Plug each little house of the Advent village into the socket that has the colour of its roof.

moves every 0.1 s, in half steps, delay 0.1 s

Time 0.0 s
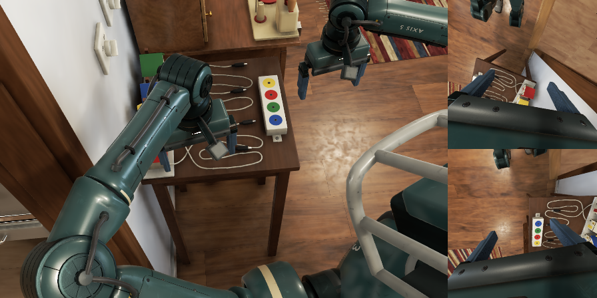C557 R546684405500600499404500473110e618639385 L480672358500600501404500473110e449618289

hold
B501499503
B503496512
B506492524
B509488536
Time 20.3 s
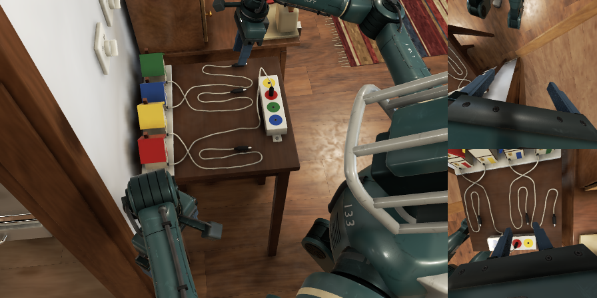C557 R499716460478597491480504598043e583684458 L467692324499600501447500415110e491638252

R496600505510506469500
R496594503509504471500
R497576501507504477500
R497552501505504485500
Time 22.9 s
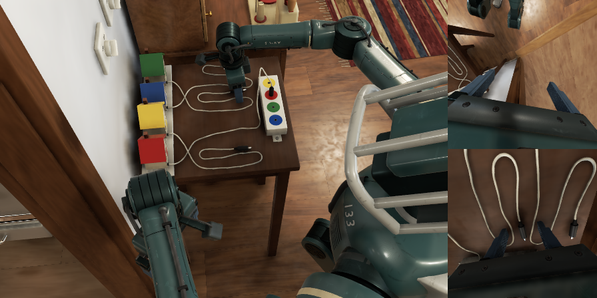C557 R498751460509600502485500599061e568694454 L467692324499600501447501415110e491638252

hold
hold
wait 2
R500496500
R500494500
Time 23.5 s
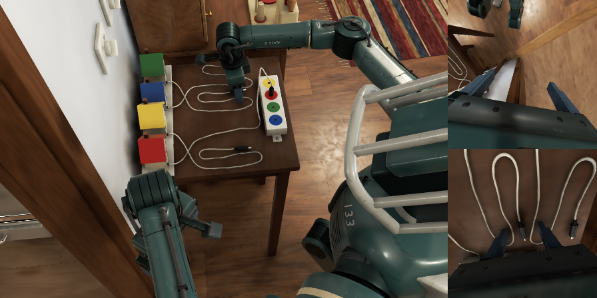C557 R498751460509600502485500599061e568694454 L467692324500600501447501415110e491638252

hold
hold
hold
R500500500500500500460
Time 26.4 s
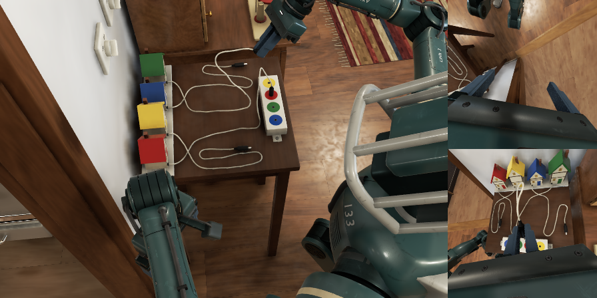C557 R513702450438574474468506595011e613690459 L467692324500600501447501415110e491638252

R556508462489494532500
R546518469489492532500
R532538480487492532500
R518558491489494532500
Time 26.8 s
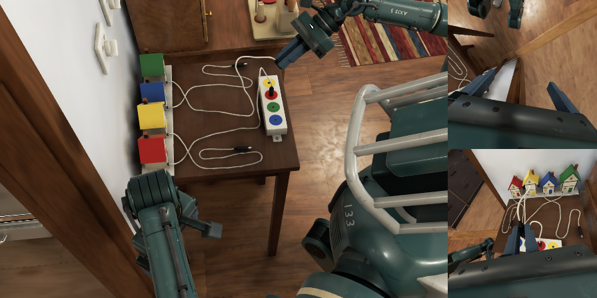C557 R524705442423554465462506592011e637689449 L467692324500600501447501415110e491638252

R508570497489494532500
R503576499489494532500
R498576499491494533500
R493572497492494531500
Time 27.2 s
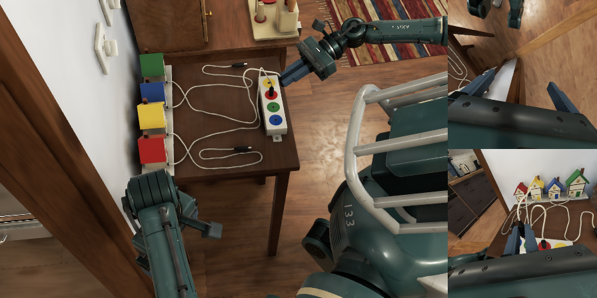C557 R526721442414530458457504590011e644688445 L467692324500600501447501415110e491638252

R486560493493496528500
R480542491495498524500
R482524491497498516500
R489510495
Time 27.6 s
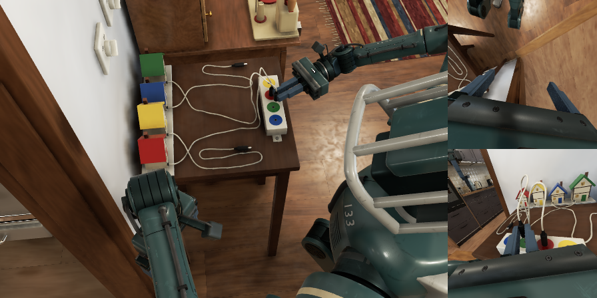C557 R523733440412510454454501589011e637692450 L467692324500600501447501415110e491638252

R496502498499500502500
hold
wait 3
R500500500
hold
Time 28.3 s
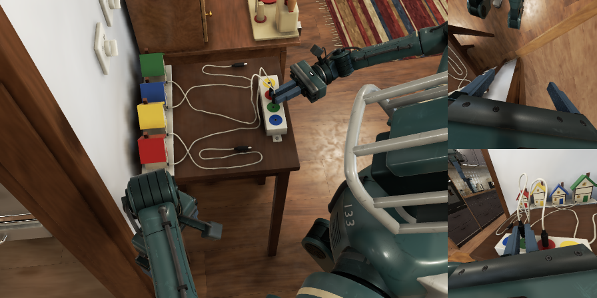C557 R522734440412509454454500589011e635693451 L467692324500600501447500415110e491638252

hold
R500502500
R499506497502500501500
R497510496
R499512497
R500512500
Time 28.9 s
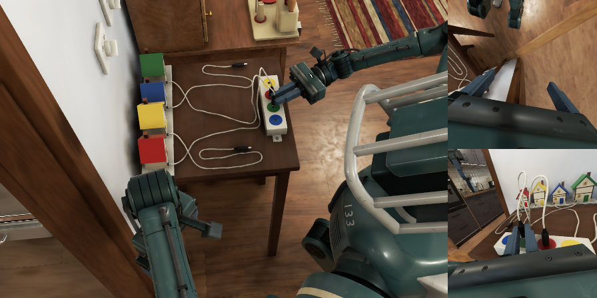C557 R522735439411509454454500589011e635693451 L467692324500600501447500415110e491638252

R500512500
R500512500
R502512501
R502516501
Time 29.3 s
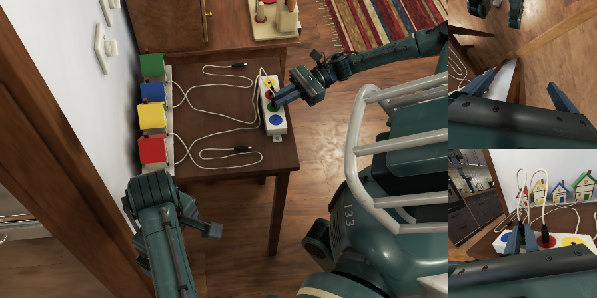C557 R522737439411508454454499589011e634694451 L467692324500600501447501415110e491638252

R502518501
R502522501
R502526501
R503524499
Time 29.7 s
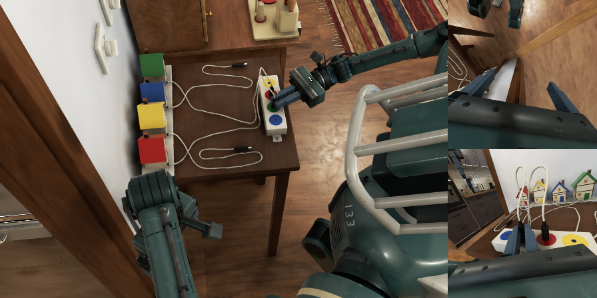C557 R522739439411507454454499589011e633695452 L467692324499600501447501415110e491638252

R503526499
R503532499
R499502502500500500500
R500502500501500494500
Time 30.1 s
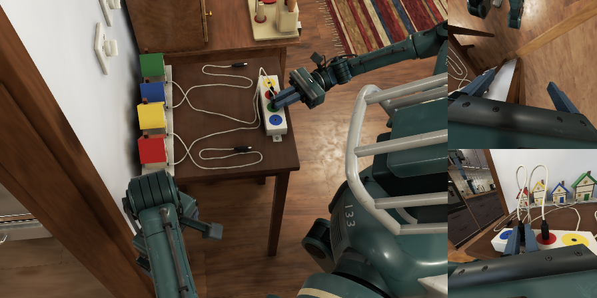C557 R522739439411505454454499589012e632695452 L467692324499600501447501415110e491638252

hold
hold
hold
hold
R502500501501500498500
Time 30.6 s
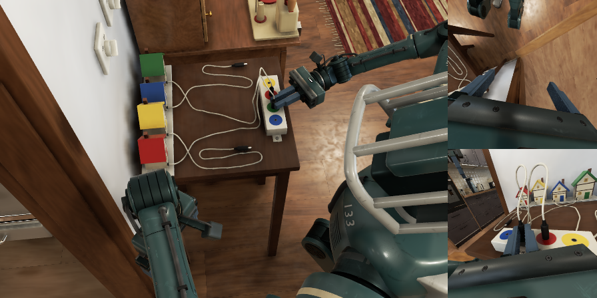C557 R522739439411507454454499589011e633695452 L467692324500600501447501415110e491638252

R502498501
R502496501501500498500
hold
hold
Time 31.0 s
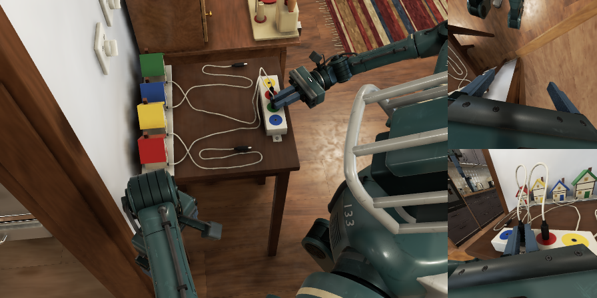C557 R522739439411508454454500589011e633695452 L467692324500600501447500415110e491638252

R500500500
hold
hold
hold
R500500500500500500511
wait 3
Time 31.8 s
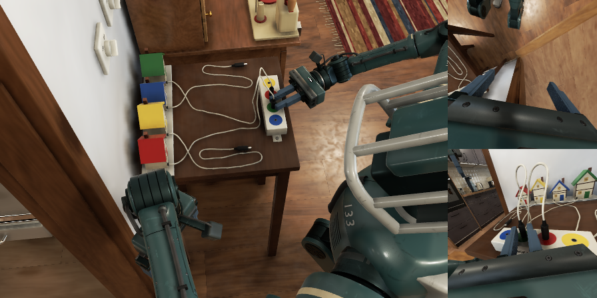C557 R522739439411508454454500589022e633695452 L467692324500600501447500415110e491638252

R502498501
R511490505502502492500
R520478509503502484500
R522466510507504477500
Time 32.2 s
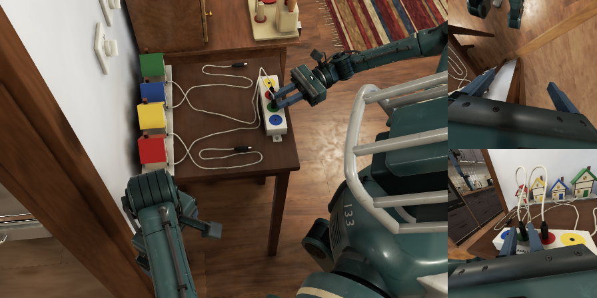C557 R523737440412513455455501589022e635694451 L467692324500600501447500415110e491638252

R518456509510506469500
R509446504509506467500
R500440500509506467503
R496438498509506467500
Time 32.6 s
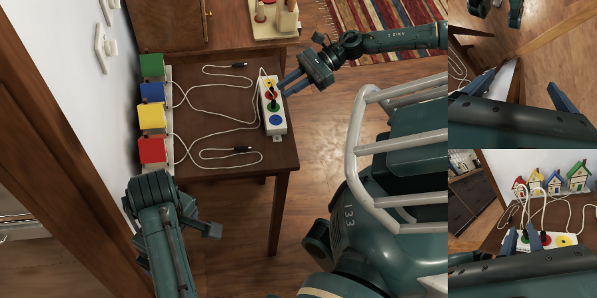C557 R526727441415535460459504591022e643688446 L467692324500600501447500415110e491638252

R496438500510506465500
R496442505508508464500
R494446508509508467500
R483456525509508467500
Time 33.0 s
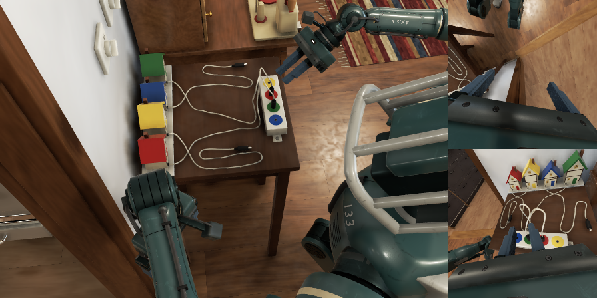C557 R526713442426559468464506593025e641687447 L467692324500600501447500415110e491638252

R472470544509508467500
R461488563508508469500
R451500579508506469500
R446506585508506469500e380502529
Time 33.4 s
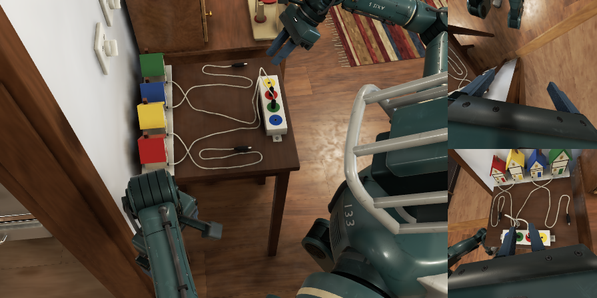C557 R519707453441578476471507596025e623692456 L467692324499600501447500415110e491638252

R447506588510506469500e383488517
R450506587510506469500e383480508
R451512583511506468500e382472497 Le500502500
R457528571511506468500
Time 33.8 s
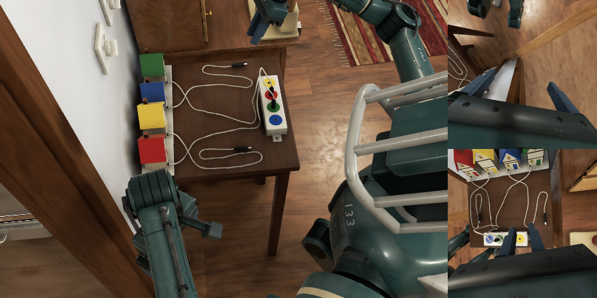C557 R507709472461591484478507597025e597691460 L467692324499600501447500415110e491638252

R467546555510506469500
R481570540512504470500
R491592524512504470500
R495604515511506468500
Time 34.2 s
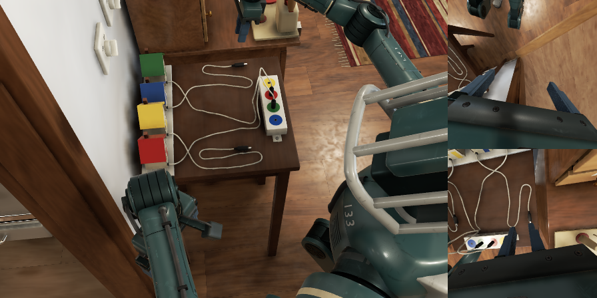C557 R500720483483598493483505598025e576687457 L467692324500600501447500415110e491638252

R496602513510506469500
R496586509509504476500
R498566508508504479500
R500540504504502487500
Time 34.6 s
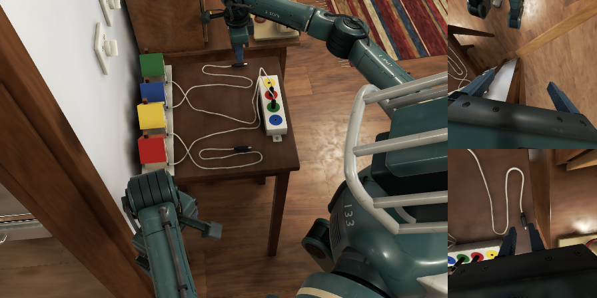C557 R500741485504600500487501599025e565692453 L467692324500600501447500415110e491638252

R499518502
hold
hold
hold
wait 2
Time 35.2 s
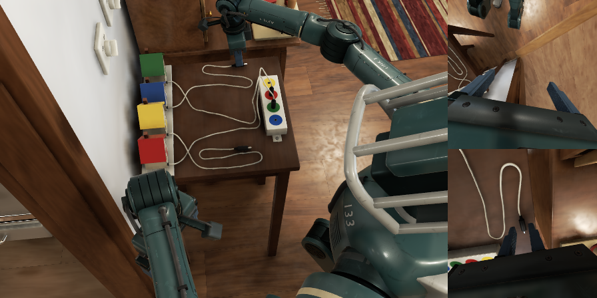C557 R499745486508600501488500599025e561694451 L467692324500600501447500415110e491638252

R500502500500500500495
R500506500
R499510502501498498500
R499512502501496498500
R497510501
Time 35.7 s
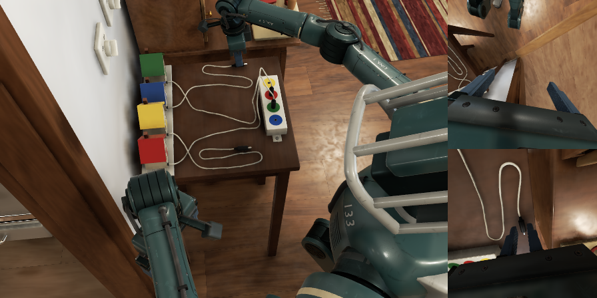C557 R499746486509600501487500599020e561694451 L467692324500600501447500415110e491638252

R500510500500498500500
R500512500
R500512500
R500512500
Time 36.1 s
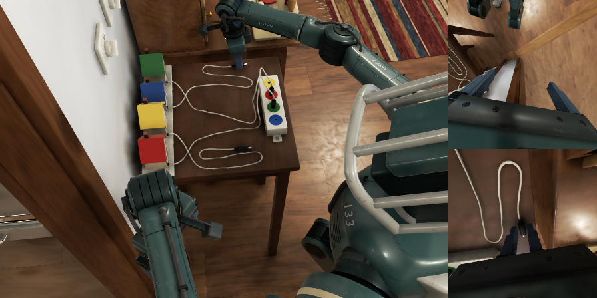C557 R499749486509600501486500599020e561695450 L467692324500600501447500415110e491638252

R500512500
R500510500
R500510500
R500510500
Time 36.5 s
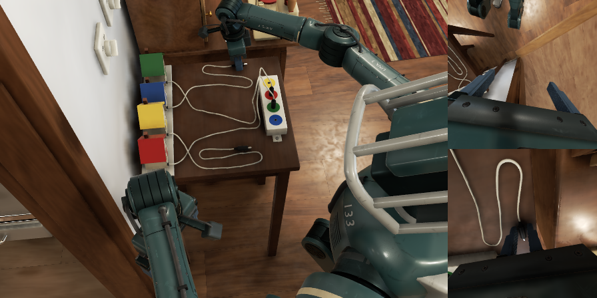C557 R499751486509600501486500599020e561697450 L467692324500600501447501415110e491638252

R500500500
hold
hold
hold
hold
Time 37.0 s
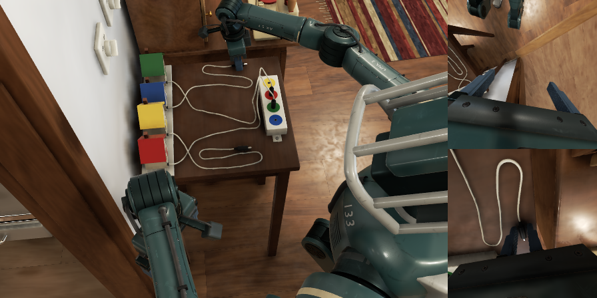C557 R499751486509600501486500599020e561697450 L467692324500600501447501415110e491638252

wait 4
R500500500502500501479
hold
R500500500500500500500
hold
R498488499497498505500
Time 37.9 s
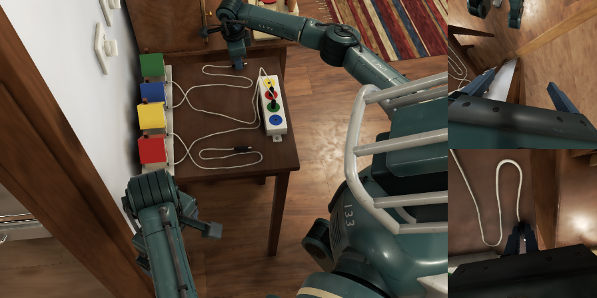C557 R499751486509600502486499599012e561697450 L467692324500600501447501415110e491638252

R498466499496498513500
R501442498494496522500
R503422495492494527500
R503408495488496530500
